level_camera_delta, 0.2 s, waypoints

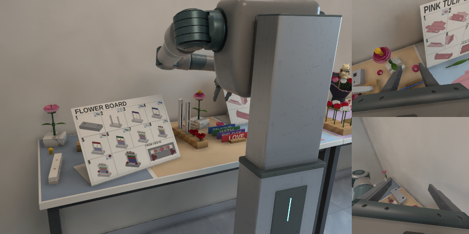R 202 101 1624, -91 35 22, 31 25 92, 128. L 253 403 1594, -14 79 60, 98 1 21, 58. Base. Camera 585, 0 31 95, 100 -1 0

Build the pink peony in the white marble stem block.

R500500500 L512566527501503500500 B500500500
